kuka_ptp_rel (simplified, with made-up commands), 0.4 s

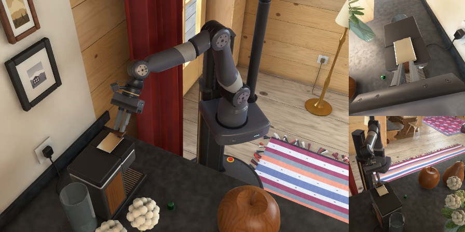R joints 76 27 64 27 52 -41, 279 -578 289, 50 -49 -72, -70 -71 0, 15. Torso joints 523. Camera 1205 -635 1177, -71 20 -68, 29 96 -1

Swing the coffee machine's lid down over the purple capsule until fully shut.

PTP_REL {A1 0.48, A2 -1.58, A3 -3.22, A4 -1.32, A5 4.89, A6 2.16}
GRIP(20.4)
